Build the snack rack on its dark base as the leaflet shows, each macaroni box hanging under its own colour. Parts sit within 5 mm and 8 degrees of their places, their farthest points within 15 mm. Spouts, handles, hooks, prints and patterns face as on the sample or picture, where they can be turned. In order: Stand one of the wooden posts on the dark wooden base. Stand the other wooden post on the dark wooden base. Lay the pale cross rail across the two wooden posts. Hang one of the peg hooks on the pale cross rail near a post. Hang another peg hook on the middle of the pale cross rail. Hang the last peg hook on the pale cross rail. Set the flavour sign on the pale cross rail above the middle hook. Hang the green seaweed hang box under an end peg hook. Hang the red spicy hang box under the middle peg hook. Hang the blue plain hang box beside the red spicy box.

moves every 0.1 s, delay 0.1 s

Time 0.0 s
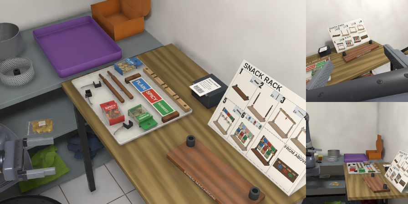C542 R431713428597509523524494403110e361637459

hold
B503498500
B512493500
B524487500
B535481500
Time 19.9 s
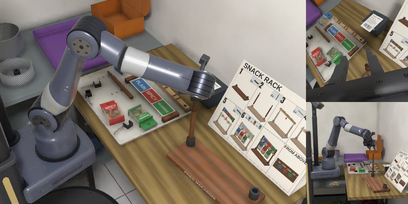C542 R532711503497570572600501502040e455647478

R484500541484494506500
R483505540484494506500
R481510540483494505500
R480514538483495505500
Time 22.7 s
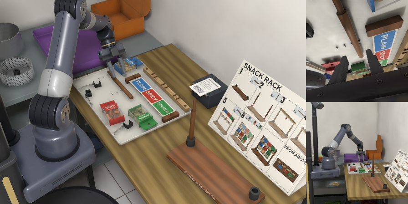C542 R463767590531582452584499554040e428665554

hold
hold
R500499497
R501499497
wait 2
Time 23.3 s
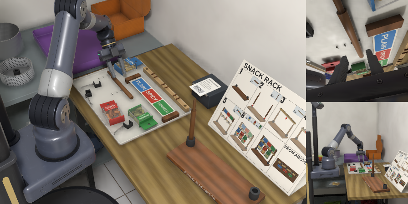C542 R463767589531582452585499553040e428665554

R500499498
hold
R500504499
R500515498
R500523498500499500500
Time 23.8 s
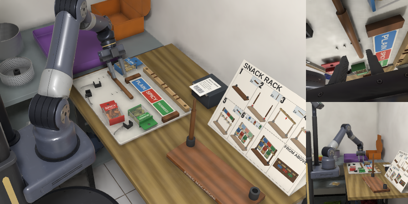C542 R463768589531582452585499553040e428665554

R500524498
R500521499
R500517499
R500511499
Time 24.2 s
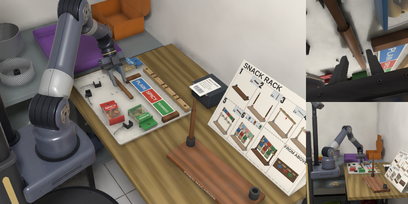C542 R463778589532582452584500554040e429670559

hold
R500500499
R500499499500500500460
hold
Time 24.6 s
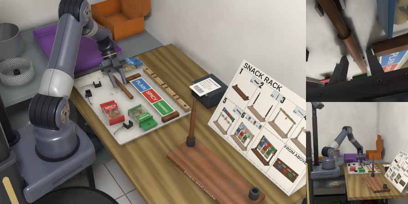C542 R463781589532582452584500554040e430672560

hold
hold
hold
hold
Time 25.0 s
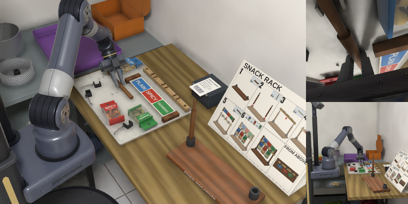C542 R463781589532582452584500554017e430672560

R500498499
R500490499
R500480499
R500472499
R500470499
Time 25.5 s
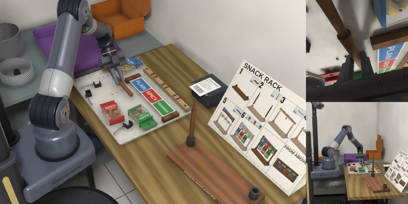C542 R463775589532582452584500554017e429669558

R500478499
hold
hold
hold
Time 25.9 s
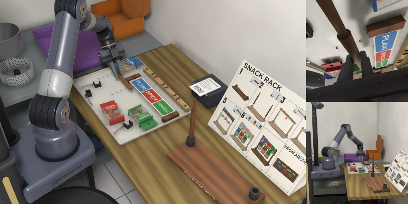C542 R463768589531582452584500554017e428665555

R509487495500497502500
R518475490499494504500
R527468484498490506500
R533467480497487507500
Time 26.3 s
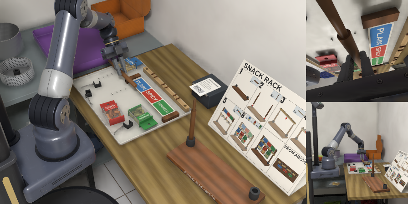C542 R468761587531582453580504559017e430662551

R537468476496486507500
R538470474495485507500
R539472473495484507500
R538474472495484507500
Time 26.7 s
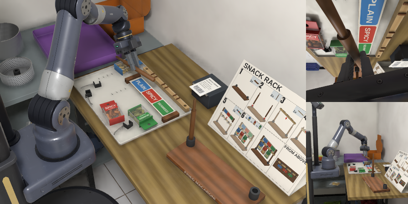C542 R485748576532583455564516575017e434654540

R538476470494484507500
R537477469493484507500
R536479468492484507500
R535481469492484507500
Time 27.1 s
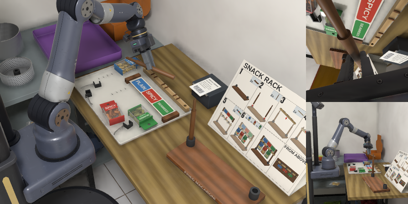C542 R501738564534583455542530586017e438649530

R534482468492485507500
R533483467492485507500
R533484466491485508500
R532485466491485508500
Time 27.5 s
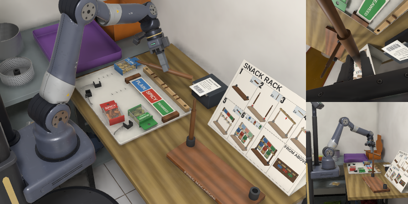C542 R516730550535581453518544588017e442647522

R531487466491485508500
R530488466491486507500
R529490466490487507500
R529491464489486508500
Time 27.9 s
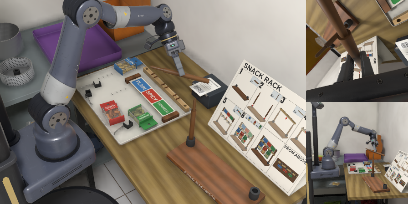C542 R530725535536579449494556583017e446646517

R528491464490486509500
R527491464490487509500
R526493464490488509500
R526495464489488509500
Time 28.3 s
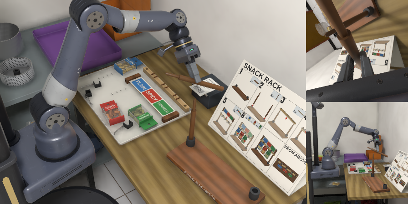C542 R542721520536575445470565570017e451647513

R526496462489488510500
R524497463490488510500
R524498462490489510500
R523499462489489511500
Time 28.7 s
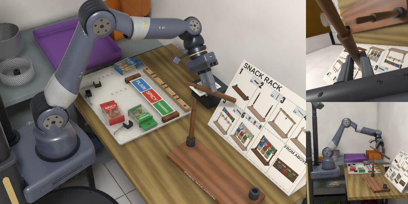C542 R553720503535572440449568552017e458650509

R522500461489489511500
R521502461490489512500
R521503460490490512500
R520504460490490512500
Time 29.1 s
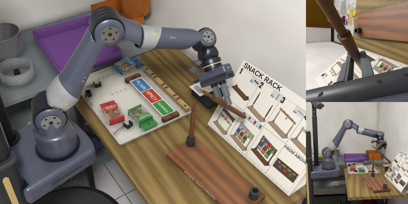C542 R563721486532568434430564531017e465654505

R519506460490490512500
R518507460490491512500
R517510459491491513500
R516511460491491513500
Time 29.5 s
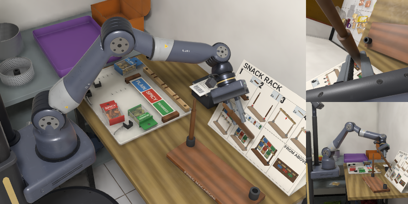C542 R572724469529564429415552512017e473659499

R515513459491491514500
R514515458491492514500
R513519457491492514500
R511521460492492514500
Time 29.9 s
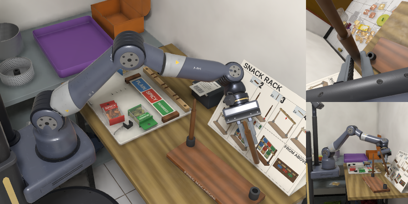C542 R578731450525560424406533495017e482668493

R509523466493493512500
R506521476495495508500
R502512488497497504500
hold
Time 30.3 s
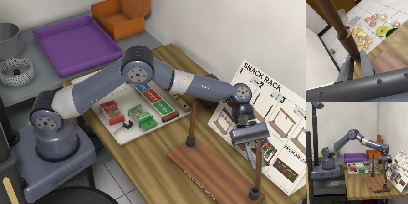C542 R582740437523557421403517484017e489677487

R499499500500500500500
hold
hold
hold
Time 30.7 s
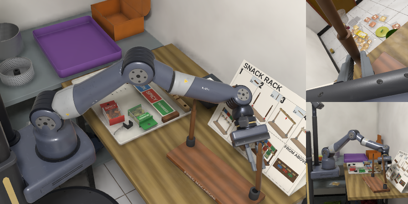C542 R582741437523557421403516484017e489677487

hold
R498499501
hold
R498498501
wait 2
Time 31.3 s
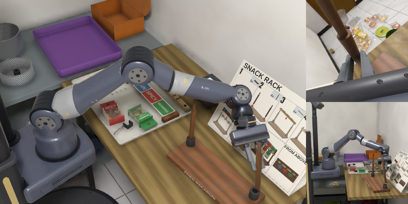C542 R582740438523557421403516484017e489677487

hold
R499506500
R499512500
R498511500
R497505500501500500500
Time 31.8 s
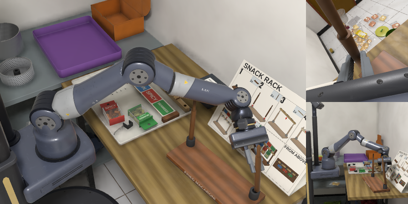C542 R582744438523557421403516484017e490678487

R495502500501500501500
R494503499500500502500
R501503500499500506500
R507503501498500511500
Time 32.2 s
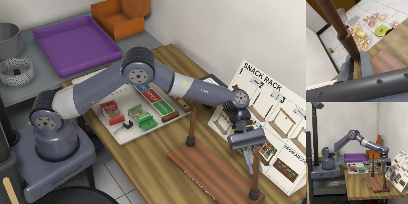C542 R581745438523557421403515483017e489678487

R509507501498500511500
R507510501499500509500
R504510500
hold
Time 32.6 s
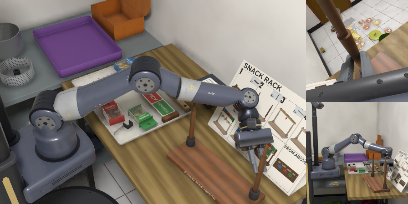C542 R584745438514557419401501484017e494687488

hold
R499503500
R498498500501500501510
R498497500501500501507
hold
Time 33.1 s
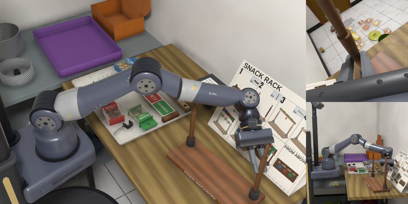C542 R584746438514557419401500484021e495688488

hold
R499497500
R499488499
R499478499
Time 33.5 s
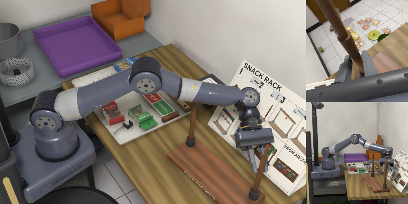C542 R584745438514558419401500484024e495687488

R499468499
R500464498
R500467498
R499475499
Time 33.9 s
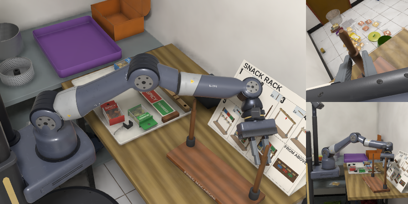C542 R584733438514558419401500484024e493684488

R499485499
hold
hold
R499500500500500500486
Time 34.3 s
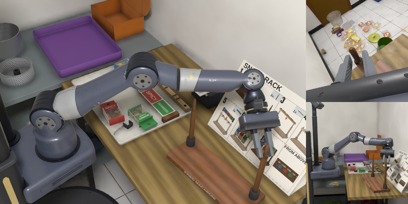C542 R585726437514558419401500484024e492683487

hold
hold
hold
R498500500
R499505500
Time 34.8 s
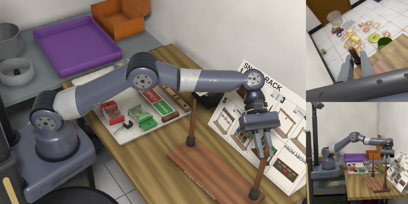C542 R585726437513558419401500483017e492683487

R499512499
R499518499
R500523499
R500525499
